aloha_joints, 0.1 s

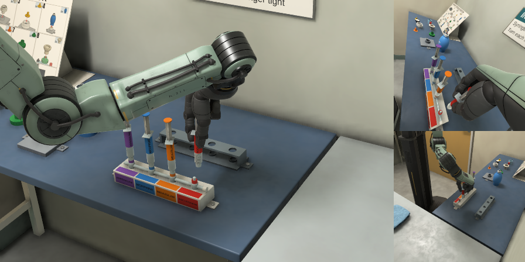R joints 61 25 79 35 -107 -75, 420 -382 154, -12 9 -99, 89 45 -6, 8, tips 20 41 148, 31 68 150, 8 68 150, -13 52 68. Torso joints 779. Base. Camera -734 -680 903, 82 21 -52, 22 -97 -5
[1.060, 0.434, 1.380, 0.616, -1.859, -1.313, 0.07, 0.020, 0.041, 0.148, 0.031, 0.068, 0.150, 0.008, 0.068, 0.150, -0.013, 0.052, 0.068, 0.779, 0.000, 0.000, 0.000]

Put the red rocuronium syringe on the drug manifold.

[1.063, 0.423, 1.395, 0.609, -1.861, -1.316, 0.00, 0.021, 0.051, 0.145, 0.030, 0.064, 0.148, 0.008, 0.064, 0.147, -0.013, 0.052, 0.068, 0.779, 0.000, 0.000, 0.000]
